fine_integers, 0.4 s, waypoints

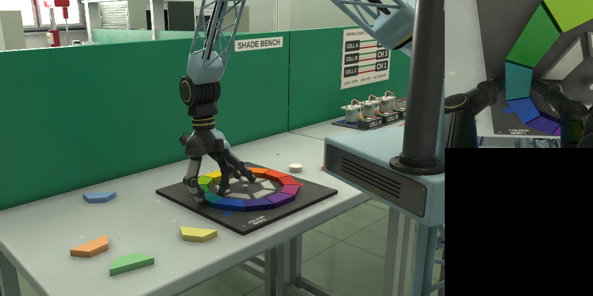R 457 389 28, -10 -4 -99, 33 -94 1, 42, tips 0 -35 177, 30 125 157, 0 30 179, -30 125 157. Base. Camera -628 779 496, 89 -35 -29, -37 -93 -3
45695,38891,2836,30693,5261,-1582,4194,0,-3503,17697,3034,12493,15666,0,3021,17915,-3034,12491,15668,0,0,0

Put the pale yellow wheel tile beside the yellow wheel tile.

45133,39208,4943,30659,5462,-1510,5713,0,-4216,17597,3034,12561,15665,0,3894,17815,-3034,12559,15667,-2,3,2
